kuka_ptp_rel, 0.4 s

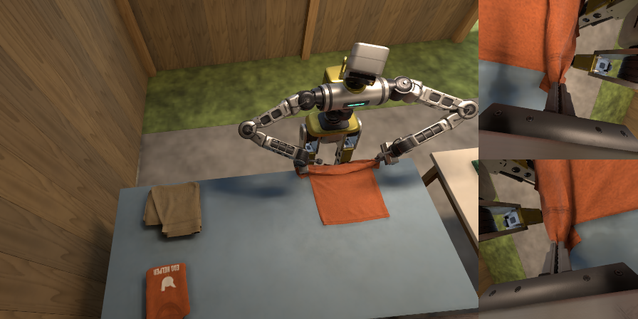R joints 46 74 -84 135 -107 69 -28, 207 -217 67, -22 21 -95, 97 -2 -23, 3. L joints 74 65 -114 133 -104 61 -22, 216 191 68, -24 -21 -95, -97 2 24, 4. Torso joints 474. Base. Camera 934 -557 1426, -52 0 -85, 11 99 -6

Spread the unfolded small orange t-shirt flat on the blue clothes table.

R: PTP_REL {A1 -3.99, A2 -0.98, A3 -2.63, A4 -2.04, A5 -8.98, A6 -5.84, A7 0.96}
R: GRIP(4.9)
L: PTP_REL {A1 -3.52, A2 -1.37, A3 -3.30, A4 -1.82, A5 -9.92, A6 -5.30, A7 3.02}
L: GRIP(6.2)
